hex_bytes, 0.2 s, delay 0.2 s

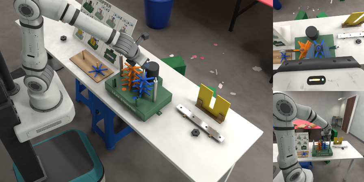R 44 993 1039, 40 84 37, 68 0 -73, 26. Base. Camera 1252, 1 75 66, 100 -1 0

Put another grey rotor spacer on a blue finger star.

7958068A3800800800D8B800800800
